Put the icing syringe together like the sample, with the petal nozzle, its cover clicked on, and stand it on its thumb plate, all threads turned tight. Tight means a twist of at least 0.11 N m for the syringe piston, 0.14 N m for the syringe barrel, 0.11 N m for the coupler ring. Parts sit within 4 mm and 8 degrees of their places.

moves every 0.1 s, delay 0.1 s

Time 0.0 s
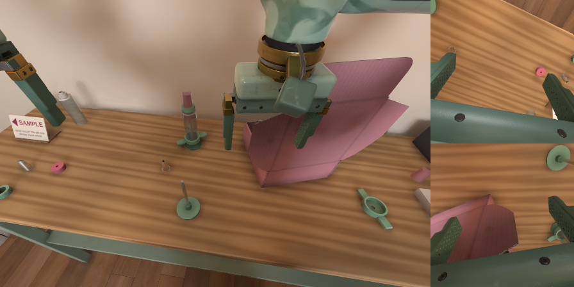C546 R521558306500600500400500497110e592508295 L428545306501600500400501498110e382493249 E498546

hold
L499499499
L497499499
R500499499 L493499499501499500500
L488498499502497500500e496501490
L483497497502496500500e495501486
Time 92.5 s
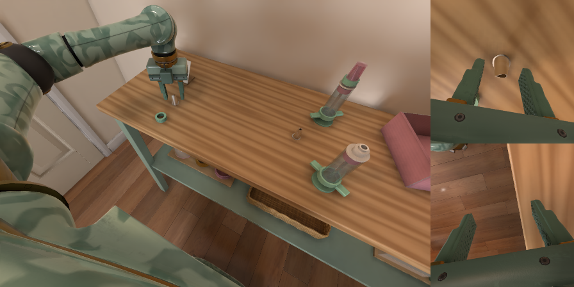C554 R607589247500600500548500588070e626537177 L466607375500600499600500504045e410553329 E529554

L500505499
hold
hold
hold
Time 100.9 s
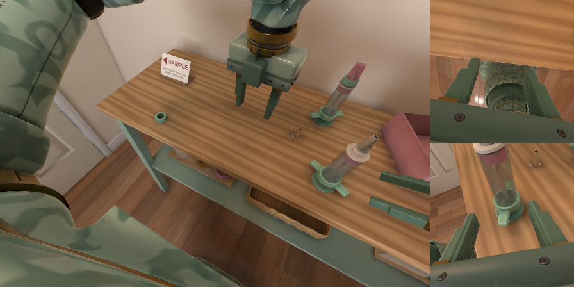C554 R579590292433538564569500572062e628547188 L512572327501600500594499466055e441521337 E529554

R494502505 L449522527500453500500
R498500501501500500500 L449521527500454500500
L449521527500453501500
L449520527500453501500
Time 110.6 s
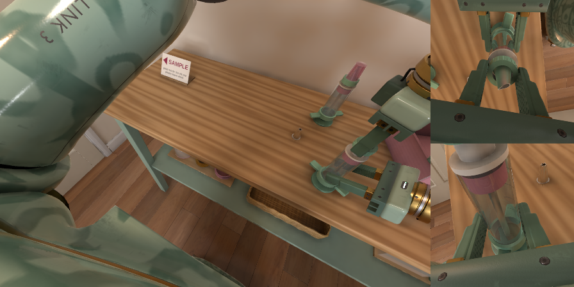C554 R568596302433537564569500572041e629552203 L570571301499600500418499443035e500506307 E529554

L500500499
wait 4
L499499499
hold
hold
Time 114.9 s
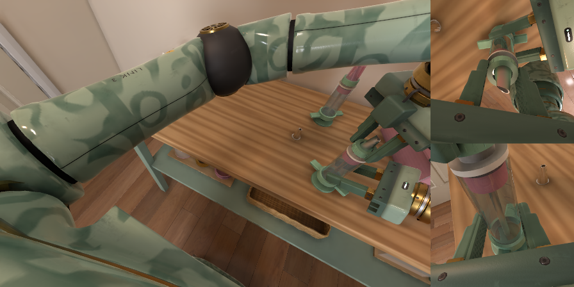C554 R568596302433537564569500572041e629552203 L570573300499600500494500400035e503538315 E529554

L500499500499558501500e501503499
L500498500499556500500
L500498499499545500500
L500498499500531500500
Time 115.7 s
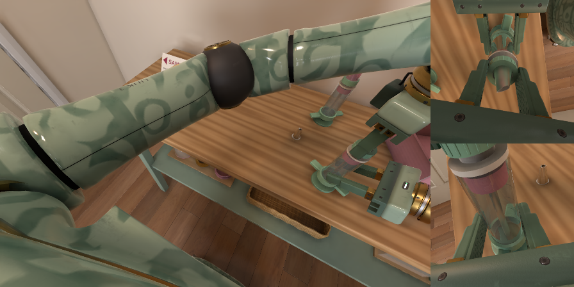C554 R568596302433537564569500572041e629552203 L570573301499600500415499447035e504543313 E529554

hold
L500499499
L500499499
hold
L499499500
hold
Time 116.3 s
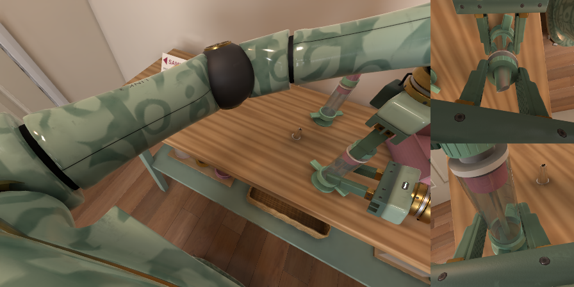C554 R568596302433537564569500572041e629552203 L570573301499600500415499447035e504543313 E529554

hold
hold
L500499499500500500511
hold
hold
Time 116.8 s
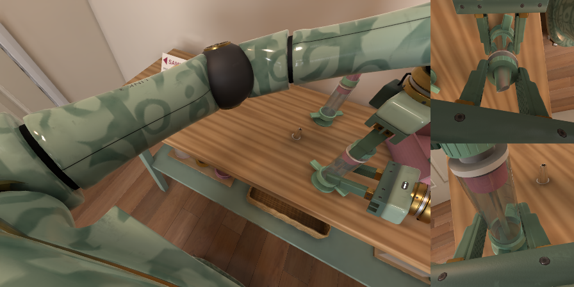C554 R568596302433537564569500572041e629552203 L570573301499600499415499447046e504543313 E529554

hold
L499500500500497500500
L500499499501481499500
L500498498501464499500
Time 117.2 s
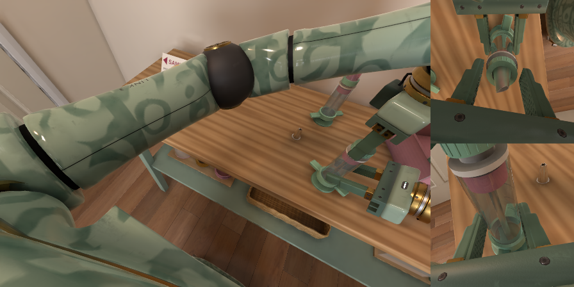C554 R568596302433537564569500572041e629552203 L570573301499600500419499442046e504542313 E529554

L500498499500453499500
L499499500500446499500
L499500500500443499500
L499499500500443499500
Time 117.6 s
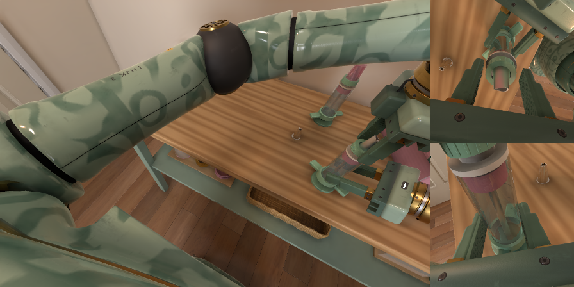C554 R568596302433537564569500572041e629552203 L570573300500600500480500402046e502534315 E529554

L499499500501443500500
L500499500501443500500
L500500499500443499500
L499500500500442499500
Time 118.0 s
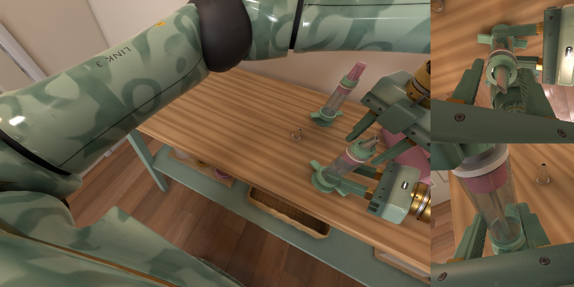C554 R568596302433537564569500572041e629552203 L570573300499600500562501422046e501525315 E529554

L499499500501443499500
L499499500501443499500
L499499500501443499500
L499499500500443500500
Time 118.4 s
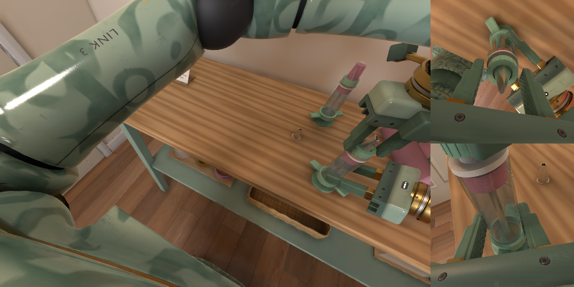C554 R568596302433537564569500572041e629552203 L570573300499600500600501499046e500517313 E529554

L499499499500443500500
L500499500501443499500e500494497
L500500500501443499500e501503501
L499500500500443499500e500503502
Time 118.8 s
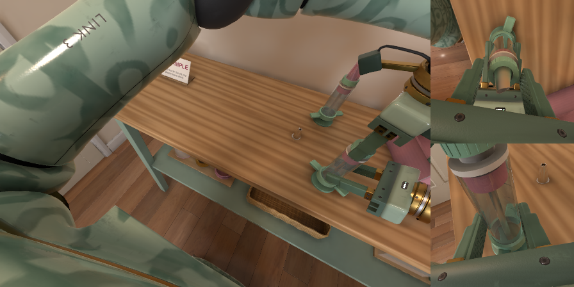C554 R568596303433537564569500572041e629552203 L570573300499600500565500576046e500514312 E529554

L499500499500443499500e499500501
L500499499501443499500e500498499
L500499500501443499500e500498499
L500499500500443499500e500499500
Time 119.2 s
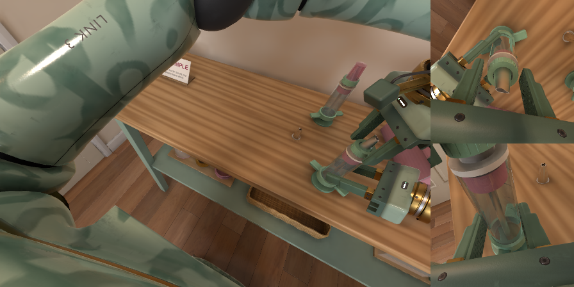C554 R568596302433537564569500572041e629552203 L570573300499600500484500599046e500514312 E529554

L499499500500442499500e499500501
L499500499501442500500e500501500
L499500499501443500500e501502500
L500499500501443499500e499501501
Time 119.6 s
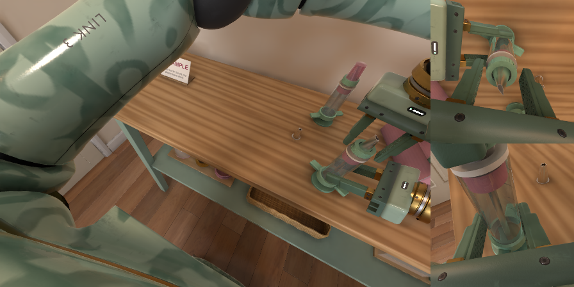C554 R568596302433537564569500572041e629552203 L570573300499600500413499550046e500514312 E529554

L500499500501443499500
L499500499500445499500
L500499500501456499500
L500499500501470499460
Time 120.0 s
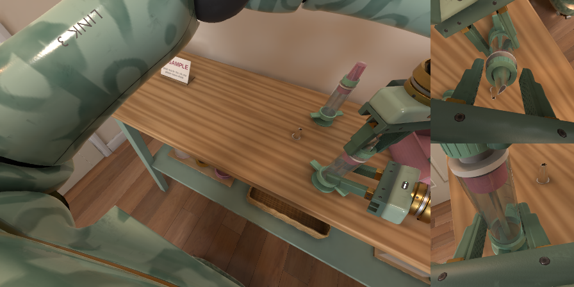C554 R568596302433537564569500572041e629552203 L570573300500600500407499463046e500509309 E529554

L499499500500485500460
L499500500500496500465
L499500500500500500500
L499500499500503500500
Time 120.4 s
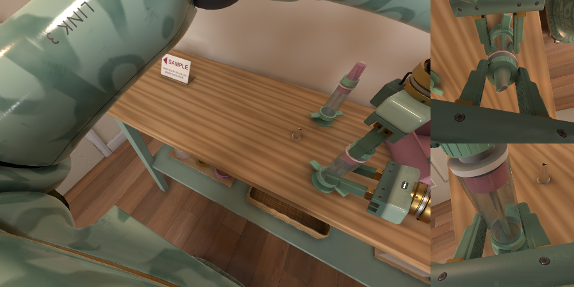C554 R568596302433537564569500572041e629552203 L570573300500600500413500451035e500508309 E529554

L499500499500519500500
L500500499499536501500
L500500499499548501500
L500500499499555501500
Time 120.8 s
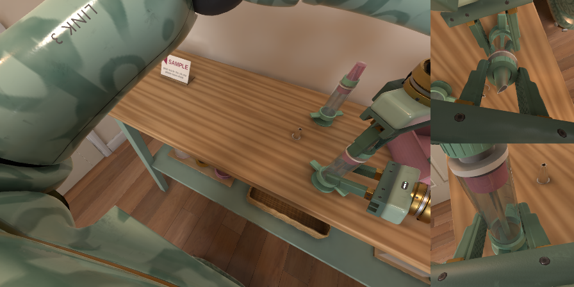C554 R568596302433537564569500572041e629552203 L570573300500600500401500487035e499513311 E529554

L499500499499557501500
L499500499499558501500
L499500499499558501500
L500500499499558501500
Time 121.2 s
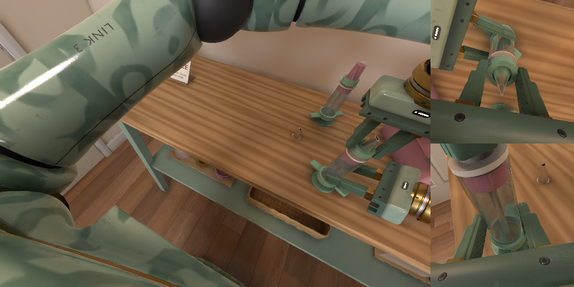C554 R568596302433537564569500572041e629552203 L570573300500600500426500568035e500521315 E529554

L500499499499558501500
L500499498499558501500e504522501
L500499498499558501500
L500500498499558501500
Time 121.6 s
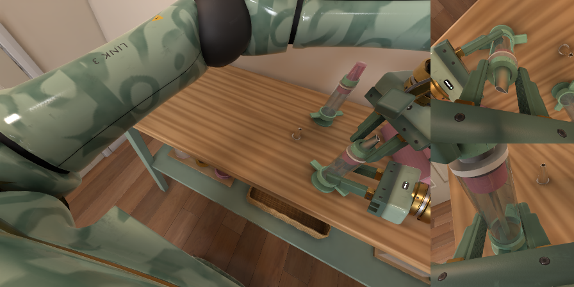C554 R568596302433537564569500572041e629552203 L570573300499600500506500600035e501530315 E529554

L500499498499558501500
L499499498499558501500e504521497
L499500499499558501500e503515497
L500500499499559501500e502505498
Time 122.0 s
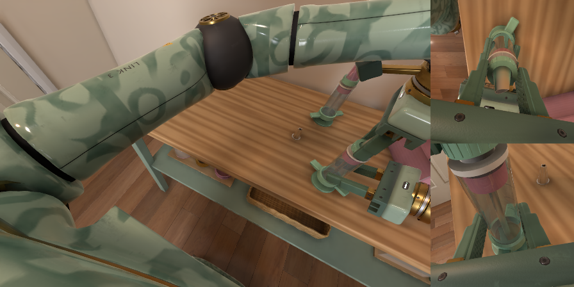C554 R568596302433537564569500572041e629552203 L570573300499600500581501558035e503538314 E529554

L500499498499558501500e499499500
L500499498499558501500e500499500
L499499499499558501500e500500500
L499499498499557501500e500501500
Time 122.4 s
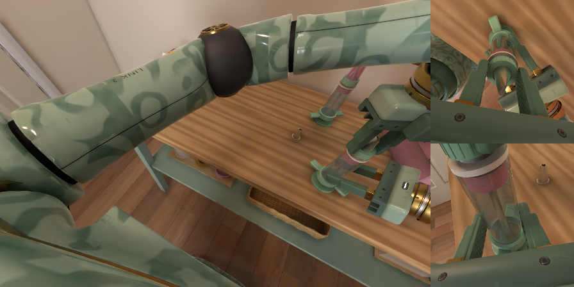C554 R568596302433537564569500572041e629552203 L570573300499600500596501473035e503538314 E529554

L499499498499558501500e500499500
L500499499499559501500e499499500
L500499499499558500500e500500500
L500499499500558500500e500501500
